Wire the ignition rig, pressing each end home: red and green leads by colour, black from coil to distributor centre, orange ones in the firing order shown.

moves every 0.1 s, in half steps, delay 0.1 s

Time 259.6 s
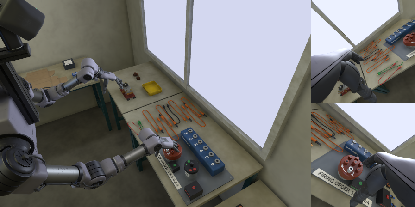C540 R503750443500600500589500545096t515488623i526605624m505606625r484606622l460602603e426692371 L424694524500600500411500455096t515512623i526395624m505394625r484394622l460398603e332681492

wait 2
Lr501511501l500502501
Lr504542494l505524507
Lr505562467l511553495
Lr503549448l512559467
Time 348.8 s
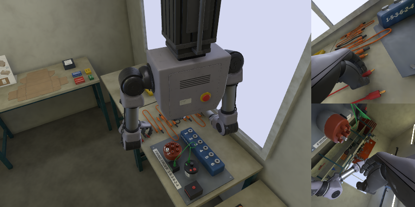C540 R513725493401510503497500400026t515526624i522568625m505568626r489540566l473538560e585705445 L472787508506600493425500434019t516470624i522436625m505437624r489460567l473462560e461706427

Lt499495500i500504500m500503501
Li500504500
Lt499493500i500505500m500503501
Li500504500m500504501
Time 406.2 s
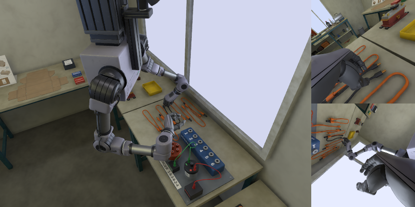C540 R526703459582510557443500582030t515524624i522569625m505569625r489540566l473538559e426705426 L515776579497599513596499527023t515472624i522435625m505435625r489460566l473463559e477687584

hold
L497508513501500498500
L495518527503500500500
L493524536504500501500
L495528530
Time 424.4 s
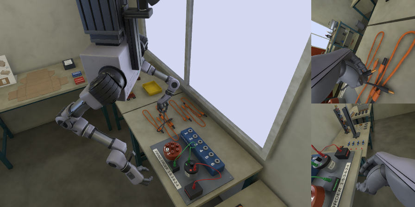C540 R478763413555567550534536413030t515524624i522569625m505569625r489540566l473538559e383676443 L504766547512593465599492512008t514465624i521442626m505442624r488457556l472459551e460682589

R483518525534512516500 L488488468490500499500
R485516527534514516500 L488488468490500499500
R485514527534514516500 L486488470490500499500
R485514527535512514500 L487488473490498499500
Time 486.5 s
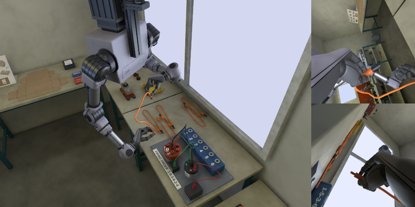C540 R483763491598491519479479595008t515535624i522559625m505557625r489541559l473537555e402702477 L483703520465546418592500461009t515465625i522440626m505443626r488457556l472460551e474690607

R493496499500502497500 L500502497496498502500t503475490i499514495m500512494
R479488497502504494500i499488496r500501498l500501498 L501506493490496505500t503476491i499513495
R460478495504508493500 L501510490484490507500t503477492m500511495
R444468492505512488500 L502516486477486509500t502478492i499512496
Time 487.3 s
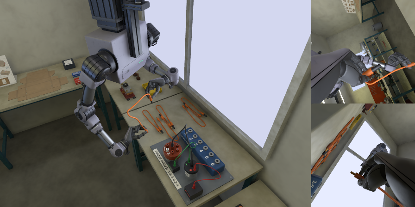C540 R471755489598482509487477596008t515535624i521559625m505557625r488543556l472539551e389696477 L484706516471527408596501471010t514466625i522440626m505443626r488457556l472460551e467687608

R433454490503516484500 L502516489471476509500i499514495
R433454490503516484500 L501516490471474509500t503479493i499511496m500510495
R433454490505518485500 L501514493471474509500
R430452490503518487500 L501514493474474509500
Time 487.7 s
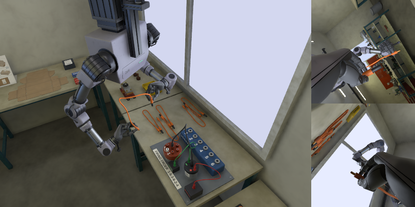C540 R455744486595471495497475597008t515535624i521559625m505557625r488543555l472539551e377689477 L485709513488503401599504488010t514466625i522441626m505442626r488457556l472460551e458686605

R433452490503516487500 L501514493474474509500t503479493i499510497
R433452490503516487500 L501514493472474508500
R434452488505518488500 L500512494474472506500
R435450489505518488500 L500510494475472508500
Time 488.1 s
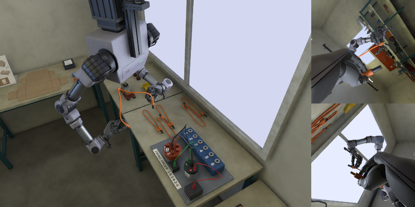C540 R441734483591463483506472596008t515535624i521559625m505557625r488543555l472539551e367681476 L486711512506483402599510505010t513466625i521441626m505443626r488457556l472460551e450685599

R437450491503516487500 L500510494475472508500
R438452489502516489500 L501510493476474506500
R445458490503514490500 L500510494479476506500
R454464492502512491500 L500508494482480506500
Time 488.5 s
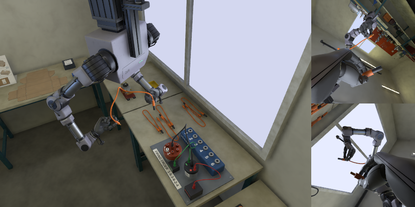C540 R428724480586457472515469594008t514535624i521559625m505557626r488543555l472539551e360673475 L487712511526467409596516521010t513466625i521441626m505442626r488457556l472460551e443685592

R466472494501510493500 L500506497486484504500
R473478495501508496500 L501504498490488502500t504477492i499511496m500511495
R481486497 L500502500493492502500t504474490i499512495m500512494
R491494498500502497500 Lt505472489i499513495m500513494
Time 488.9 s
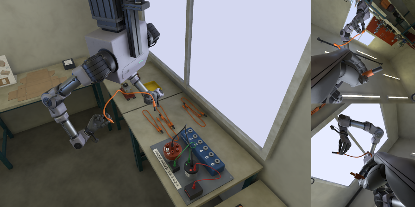C540 R420717478582454465521467592008t514535624i521558625m505557626r488543555l472539551e356667474 L487714511538458417593522531010t513466625i521441626m505442626r488457556l472460551e439686586

L501500498
hold
hold
hold
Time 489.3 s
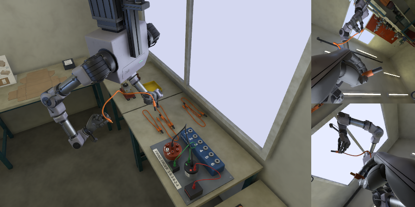C540 R418716478581453464522467592008t514535624i521558625m505557626r488543555l472539551e356667474 L487714511539457418592522532009t513466625i521442626m505442626r488457556l472460551e439686585

hold
B504501497
B511502492
B520504486
B528506480
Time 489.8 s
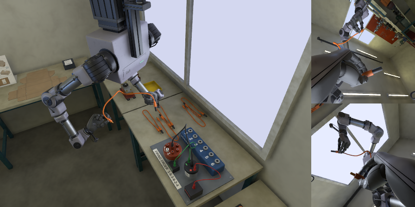C540 R420716478580453463523467592008t514535624i521558625m505557626r488543555l472539551e357667474 L490714509538458418592523531009t513466625i521442626m505442626r488457556l472460551e441686585

B536507474
B543508468
B550509463
B555511459
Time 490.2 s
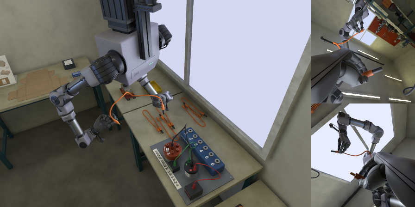C540 R432716474577453457530467590008t514535624i521558625m505557626r488543555l472539551e367667475 L503714500532457415594522524009t513466625i521442626m505442626r488457556l472460551e459686580

B562512454
B566512451
B569512449
B571512447
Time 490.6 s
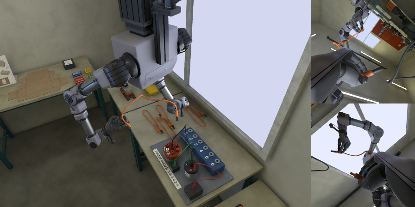C540 R450717467571453447541467585008t514535624i521558625m505557626r488543555l472539551e385667476 L525714483520457412597522511009t513466625i521442626m505442626r488457556l472460551e490686569

B574513445
B576513444
B574513445
B575513445
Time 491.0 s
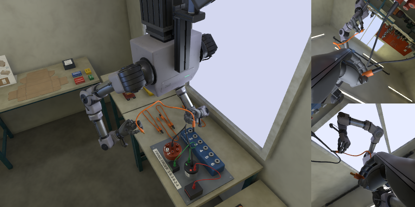C540 R470717455562453437554467578008t514535624i521558625m505557626r488543555l472539551e408667474 L547714460506458410597522496009t513466625i521442626m505442626r488457556l472460551e525686550

B573513446
B568512450
Lt504479493i499509497m500510496 B565511452
Lt504478492i499510496m500511495 B560511455
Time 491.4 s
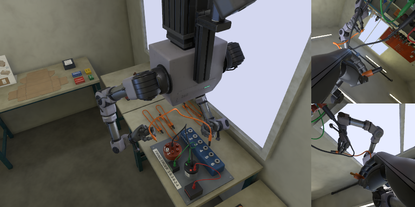C540 R488716440552453428565467569008t514535624i521558625m505557626r488543555l472539551e429667469 L564714433493457410596522481009t513466625i521442626m505442626r488457556l472460551e557686525

Lt505476491i499511496m500512494 B554510460
Lt504479493i499510497m500510495 B549509463
B543508468
Lt504477492i499511496m500511495 B536507473
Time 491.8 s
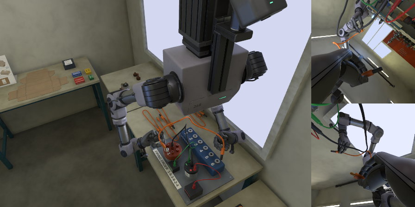C540 R500717427543453423572467561008t514535624i521558625m505557626r488543555l472539551e445667462 L574714412482457411593522471010t513466625i521441626m505442626r488457556l472460551e578686503

Lt504479493i499510497m500510496 B527506480
B518504487
B510502493
Li499510496m500511495
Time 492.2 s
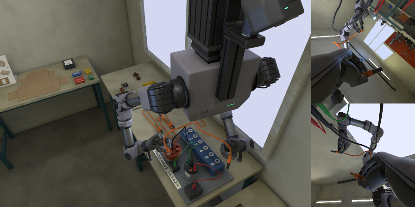C540 R505717421539453421575467557008t514535624i521558625m505557626r488543555l472539551e453667458 L579714402478457412591522466010t512466625i521442626m505442626r488457556l472460551e589686491

hold
Lt505476492i499511496m500512495
Lt505474490i499512495m500513494
Lt505472489i499513495m500514493
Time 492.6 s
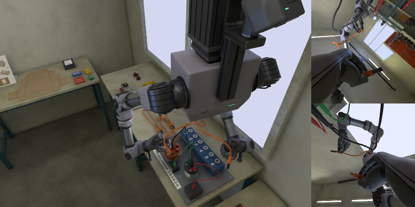C540 R505716421539453421576467557008t514535624i521558625m505557626r488543555l472539551e454667458 L579714402478457412591522466010t512466625i521442626m505442626r488457556l472460551e589686490

hold
hold
R500508518500500506500 L498506511501496498500
R499516541498502511500 L496514526505492497500
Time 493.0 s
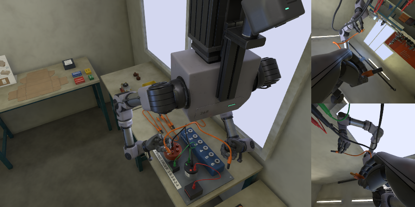C540 R505717421539453421576467557008t514535624i521558625m505557626r488543555l472539551e454667458 L579714402478457412591522466009t512466625i521442626m505442626r488457556l472460551e589686490

R500526568497502519500 L493520542508486497500
R499532581499504523500 L492524549510482495500
R498534591499504526500 L491528553511480491500
R499534599498502527500 L492530559511480491500
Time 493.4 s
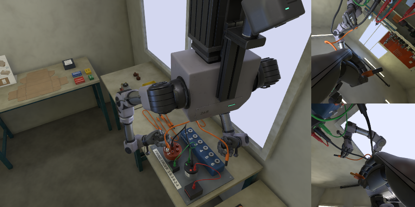C540 R505721432543457421580477556008t514535624i521558625m505557626r488543555l472539551e456666461 L578717408484462409595521475009t512466625i521442626m505442626r488457556l472460551e588681495

R499530602498502527500 L493532560512480489500
R501526603502502525500 L492534559513480490500
R505520605510504522500 L494540556515482489500
R512518597518508518500 L497546550515484489500
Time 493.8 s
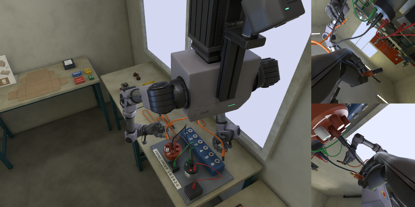C540 R505729456549467419584494553008t514535624i521558625m505557626r488543555l472539551e462665465 L576725422497472404599515492009t512466625i521442626m505442626r488457556l472460551e585673501

R529524577524512515500 L499552544516486490500t505479493i499509497m500510496
R547532553528516513500 L499556541516486490500
R565542522528518513500 L500558537518488489500
R570546502526520512500 L501558535520488489500t504476492i499511496m500512495
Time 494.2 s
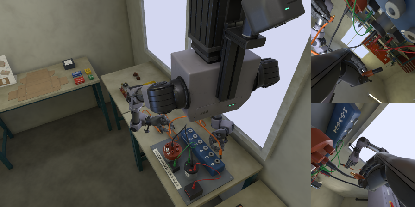C540 R511735470543486411590495544008t514535624i521558625m505557626r488543555l472539551e470666469 L576737431505482402600507504010t513467625i521441626m505442626r488457556l472460551e584671503

R558546484525522511500 L505554531522492487500t504474490i499512495m500513494
R542544476523522510500 L508548525519494487500t505472489i499513495m500514494
R524536478518518510500 L508540518516498487500
R509530484515514510500 L507532511515500489500t505475491i499511496m500512495
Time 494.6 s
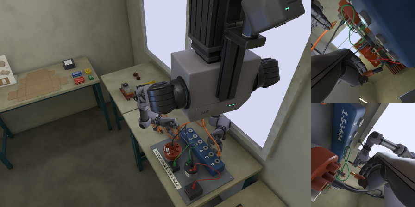C540 R522745466529505404596496529008t514535624i521558625m505557626r488543555l472539551e479667472 L578748437509495401600498510009t513466625i521442626m505443626r488457556l472460551e584671503

R499520492512510508500 L506522505512500492500t504477492i499510496m500511495
R498514496509508505500 L506514502508500494500t504478493i499510497m500510495
R498508499506504502500 L503508500
hold
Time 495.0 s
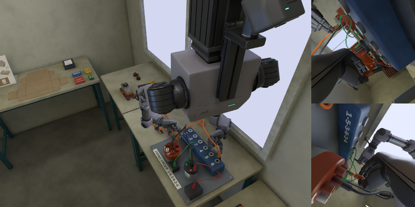C540 R522749464522513403598499522008t514535624i521558625m505557626r488543555l472539551e481666473 L579752438509501400599491509010t513467625i521442626m505443626r488457556l472460551e585670503

hold
hold
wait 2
L500500500505500507500
L500500500508500512500
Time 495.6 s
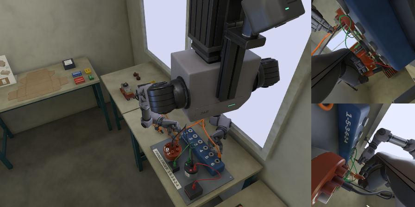C540 R522749465522514403597499522008t514535624i521558625m505557626r488543555l472539551e481666473 L579752438509501400599491509010t513467626i521442626m505443626r488457556l472460551e585671503

L500500500510500516500
L500500500511500518500
L498500499511500518500
L498502499510500516500
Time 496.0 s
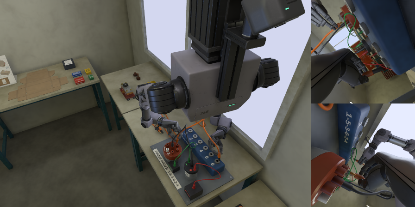C540 R522749465522514403597499522008t514535624i521558625m505557626r488543555l472539551e481666473 L579753438508508401600501508010t513467626i521442626m505443626r488457556l472460551e586670504

L500502497510500516500
L501502498511500515500
L500500500508500509500
hold
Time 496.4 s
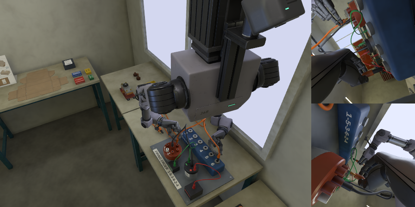C540 R522749464522514403597499522008t514535624i521558625m505557626r488543555l472539551e481666473 L578753437507517402599511509010t513467626i521442626m505443626r488457556l472460551e586670504

L500500500
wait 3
L502504501499500502500
L502506501
L500506500499500502500
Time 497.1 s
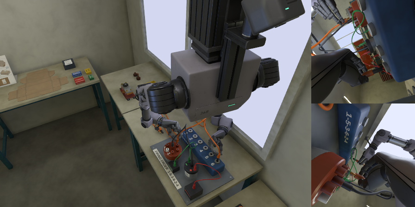C540 R522749465522514403597499522008t514535624i521558625m505557626r488543555l472539551e481666473 L578754437507518402599513509010t513467626i521442626m505443626r488457556l472460551e586670504

L499506502
L499508502
L500510500
L500510500
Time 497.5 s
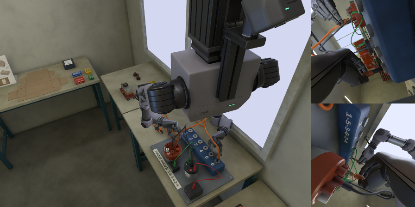C540 R522749465522514403597499522008t514535624i521558625m505557626r488543555l472539551e481666473 L578755438506517402599514509010t513467626i521442626m505443626r488457556l472460551e587672503

L500510500
L500510500
L500512500
L500510500
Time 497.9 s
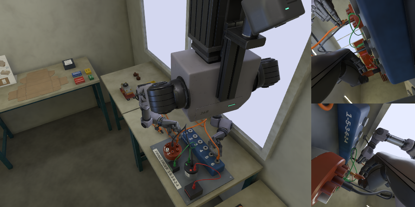C540 R522749465522514403597499522008t514535624i521558625m505557626r488543555l472539551e481666473 L578757438506517402599514509010t513467626i521442626m505443626r488457556l472460551e587674502

L500510500
L500512500t504476492i499511496m500511495
L501514498t505474490i499512495m500513494
L500512500t505471489i499513495
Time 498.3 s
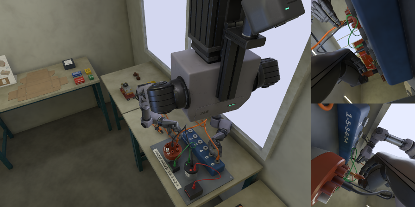C540 R522749465522514403597499522008t514535624i521558625m505557626r488543555l472539551e481666473 L578759438506517402599514509010t512467625i521442626m505443626r488457556l472460551e587675500

L502510501
L500500500500500500500
Lt506472489
hold
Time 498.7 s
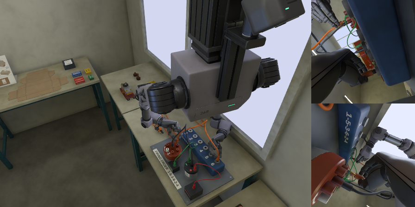C540 R522749465522514403597499522008t514535624i521558625m505557626r488543555l472539551e481666473 L578760437506516402599514509009t512466625i521442626m505442626r488457556l472460551e588676499

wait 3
Lt505473490
L502504501502500501500t506464484i499517493m500517491
L503508503t507461481i498519492m500519490
L502514504
L502516504t509457477i498522490m500522488
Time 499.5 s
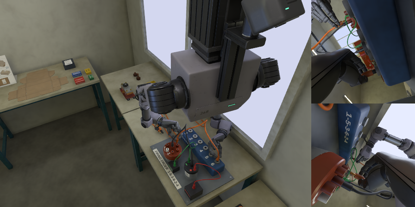C540 R522749464522514403597499522008t514535624i521558625m505557626r488543555l472539551e481666473 L578760438506517402599514509009t512466625i521442626m505442626r488457556l472460551e588676499

Lt510454473i498524488m500524486
L502512504t511450469i498526487m500526484
L502512504
L502512504i498527487
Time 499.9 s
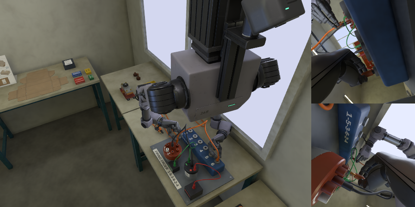C540 R522749464522514403597499522008t514535624i521558625m505557626r488543555l472539551e481666473 L579761438506516401599515509008t511465625i521442626m505442626r488457556l472460551e588678498

L503512505
L503512505
hold
hold
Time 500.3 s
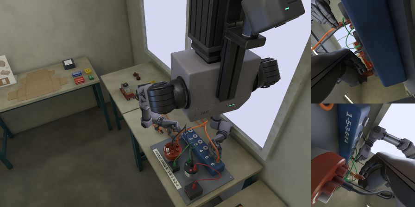C540 R522749464522514403597499522008t514535624i521558625m505557626r488543555l472539551e481666473 L579763438506516401598515509008t511464625i521441626m505442626r488457556l472460551e589679497

hold
L502510504
L499514504
L496514505
L498514506
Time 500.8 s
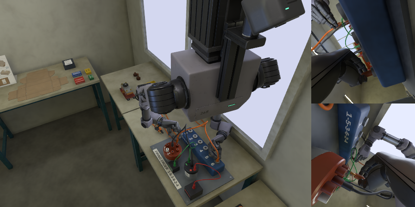C540 R522749464522514403597499522008t514535624i521558625m505557626r488543555l472539551e481666473 L579763437506516401598515509008t510464625i521442626m505442626r488457556l472460551e589679497

hold
L499516504
hold
L498516506505500497500
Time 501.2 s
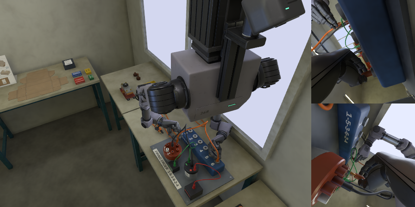C540 R522749464522514403597499522008t514535624i521558625m505557626r488543555l472539551e481666473 L578763437506515401598516509008t510464625i521442626m505442626r488457556l472460551e589680496

hold
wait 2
R499502502498500496500
R499506502497500492500
R500510500496500489500
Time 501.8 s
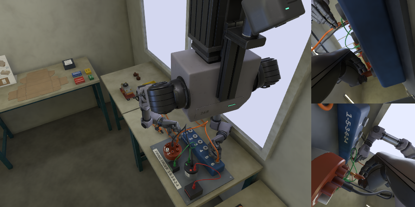C540 R522750465522513403597498522008t514535624i521558625m505557626r488543555l472539551e481667473 L578763437506515401598515509008t510465625i521442626m505442626r488457556l472460551e589680496

R500510500496500489500
R500508500
R498508499498500496500
R499508502
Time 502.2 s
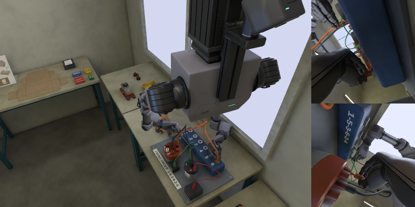C540 R522752464523509403597492522008t514535624i521558625m505557626r488543555l472539551e483675467 L578763437506515401598515509008t510465625i521442626m505442626r488457556l472460551e589680496

R499510502
R499510502
R498510499
R498510499
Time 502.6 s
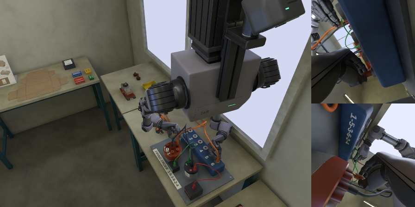C540 R522754465523509403597492522008t514535624i521558625m505557626r488543555l472539551e484679464 L578763437506515401598515509008t510465625i521442626m505442626r488457556l472460551e589680496

R499510502
hold
hold
hold
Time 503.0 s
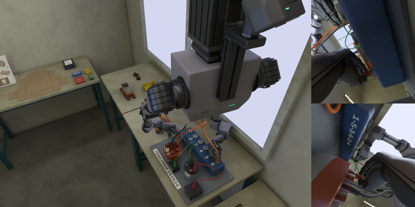C540 R522755465523509403597492522008t513535624i521558625m505557626r488543555l472539551e485684459 L578763437506515401598515509008t510465625i521442626m505442626r488457556l472460551e589680496

R498502499
R497506500t506535483i499482492m500482490r500500501
R497508500t508542476i498477490m500477487l500501500
Rt508543475i498477489m500477486
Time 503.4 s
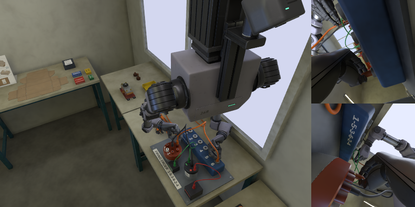C540 R522755465523509403597491522007t513536624i521558625m505557626r488543556l472540551e486685458 L578763437506515401598515509008t510465625i521442626m505442626r488457556l472460551e589680496

R498504499
Rt509543475i498476489m500476486
hold
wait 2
R497506497
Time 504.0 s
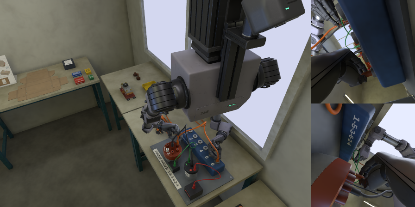C540 R522755465523509403597491522007t512536624i521558626m505558626r488543556l472540551e487687455 L578763437506515401598515509008t510465625i521442626m505442626r488457556l472460551e589680496

hold
hold
hold
R498504496
hold
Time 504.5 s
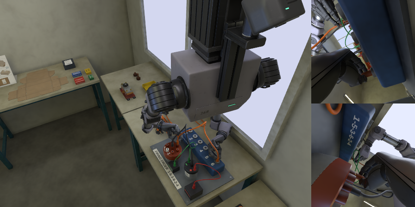C540 R522756465523509403597491523006t512537624i521558626m505558626r488543556l472540551e487688455 L578763437506515401598515509008t510465625i521442626m505442626r488457556l472460551e589680496

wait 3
R498506496
hold
hold
R497506495
hold
hold
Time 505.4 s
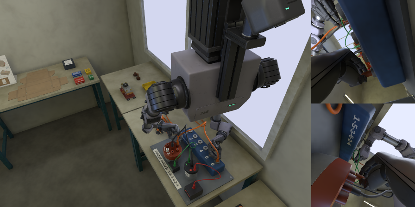C540 R522756464523509403597491522006t512537624i521558626m505558626r488543556l472540551e487688455 L578763437506515401598515509008t510465625i521442626m505442626r488457556l472460551e589680496

hold
Re502508489
hold
R498508493
hold
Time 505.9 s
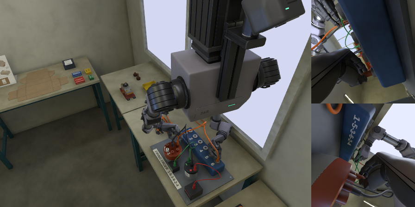C540 R522756464523509403597491522006t512537624i521558626m505558626r488543556l472540551e487689453 L578763437506515401598515509008t510465625i521442626m505442626r488457556l472460551e589680496

hold
hold
R498502499e503508490
R497502497t507531485i499484493m500483491r500499502l500499502e506514481
Rt504508497i500498498m500498497r500497506l501498505
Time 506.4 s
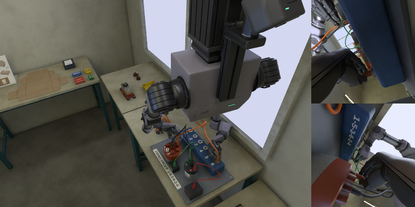C540 R522755465523509403597491522007t512537624i521558626m505558626r488543556l472540551e487689453 L578763437506515401598515509008t510465625i521442626m505442626r488457556l472460551e589680496

R497502497500500503500t503492501i501507500m500508499r500499507l500499506
R496498505499500507500t503490501i501508500m500508499r500499506l500499505
R497494510497498510500t503489501i501507500m500508500r500499504l500499504
R494488519495498512500t501495500i500503500m500503500
